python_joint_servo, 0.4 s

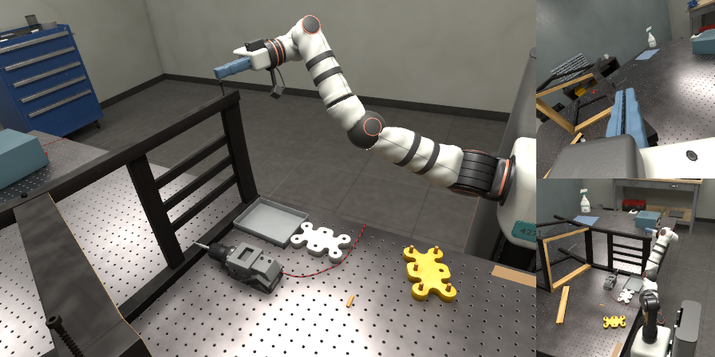R joints 133 59 48 12 -90 -30, 252 -706 379, 85 -52 -10, -53 -84 -14, 3. Torso joints 509. Camera 876 -182 627, -68 -47 -56, -51 86 -10
arm.servo_j([2.323, 1.026, 0.842, 0.201, -1.573, -0.527])
arm.gripper.move(0.003)
torso.move(0.509)

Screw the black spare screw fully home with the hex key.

arm.servo_j([1.828, 1.022, 1.170, -0.068, -1.480, -0.103])
arm.gripper.move(0.000)
